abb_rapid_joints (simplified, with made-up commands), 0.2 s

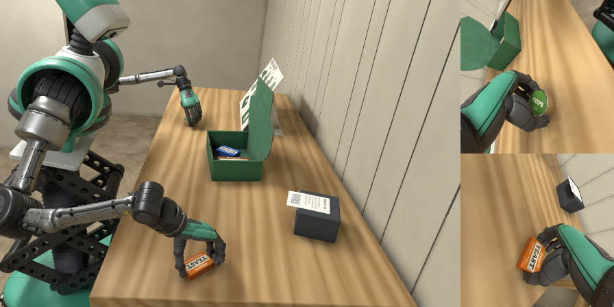R joints -10 44 44 109 73 -78 -52, 414 -508 17, 13 -18 -98, 82 57 1, 64, tips 16 7 124, 21 86 125, 4 86 125, -13 81 122, -27 83 109. L joints -4 58 24 110 94 -82 -76, 427 371 21, 21 4 -98, -18 98 0, 48, tips 16 -14 124, 21 -78 125, 4 -76 125, -12 -70 122, -27 -72 109. Torso joints 168. Base. Camera 357 -1090 589, 16 88 -44, 99 -14 9
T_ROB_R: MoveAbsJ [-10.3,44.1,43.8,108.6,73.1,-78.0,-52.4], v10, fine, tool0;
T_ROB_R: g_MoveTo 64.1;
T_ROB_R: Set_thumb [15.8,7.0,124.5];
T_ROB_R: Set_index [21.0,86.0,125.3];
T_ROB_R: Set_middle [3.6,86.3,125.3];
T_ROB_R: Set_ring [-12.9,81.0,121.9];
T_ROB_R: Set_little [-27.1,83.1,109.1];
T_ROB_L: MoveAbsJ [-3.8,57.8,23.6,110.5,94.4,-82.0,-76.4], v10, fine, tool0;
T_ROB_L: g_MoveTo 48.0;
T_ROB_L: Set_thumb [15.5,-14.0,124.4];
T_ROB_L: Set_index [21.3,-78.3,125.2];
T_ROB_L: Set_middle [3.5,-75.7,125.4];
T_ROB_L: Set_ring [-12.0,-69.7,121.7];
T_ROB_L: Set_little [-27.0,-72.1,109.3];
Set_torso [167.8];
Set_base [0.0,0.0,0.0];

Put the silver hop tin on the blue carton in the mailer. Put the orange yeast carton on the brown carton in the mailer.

T_ROB_R: g_MoveTo 49.2;
T_ROB_R: Set_thumb [16.6,26.3,122.8];
T_ROB_R: Set_index [20.9,74.9,124.6];
T_ROB_R: Set_middle [3.7,78.2,123.6];
T_ROB_R: Set_ring [-13.0,80.8,121.9];
T_ROB_L: g_MoveTo 33.5;
T_ROB_L: Set_thumb [15.6,-34.5,121.3];
T_ROB_L: Set_index [20.8,-64.9,123.3];
T_ROB_L: Set_middle [3.7,-67.5,123.6];
T_ROB_L: Set_ring [-12.0,-69.5,121.7];
T_ROB_L: Set_little [-27.0,-71.8,109.3];
Set_base [0.0,0.1,0.0];
